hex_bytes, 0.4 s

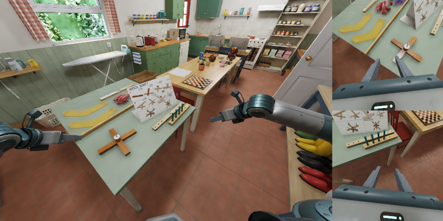R 297 458 465, -18 81 56, 95 0 31, 54. L -468 460 334, -2 81 59, 100 0 3, 56. Base. Head -10 40. Camera 682, 0 64 76, 100 0 0

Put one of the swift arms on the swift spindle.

8027F97FF8008008009487FE7F98028008008008F3629E21598800800
